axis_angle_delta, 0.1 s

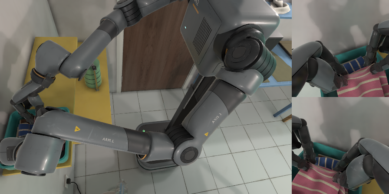R 690 191 465, -6 45 -89, 100 1 -7, 0, tips 17 36 124, 24 51 125, 6 48 125, -14 43 56. L 689 268 467, -6 -46 -89, -100 0 6, 0, tips 16 -35 124, 24 -50 125, 6 -48 125, -14 -43 56. Base. Camera 456 503 1026, -21 -53 -82, -97 18 14

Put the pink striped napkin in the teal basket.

right position: 0.8 0.0 -0.4; rotation: -0.04 -0.94 -0.32 0.3; thumb: 0.3 3.1 -1.4; index: -0.1 -1.8 -0.8; middle: 0.0 -1.5 -1.0; ring: 0.0 -0.1 0.1
left position: 0.8 0.0 -0.5; rotation: 0.52 -0.43 0.74 0.1; thumb: 0.5 -3.2 -1.5; index: -0.2 1.8 -0.8; middle: 0.0 1.4 -0.9; ring: 0.0 0.0 0.0
base: 0.0 0.0 0.0
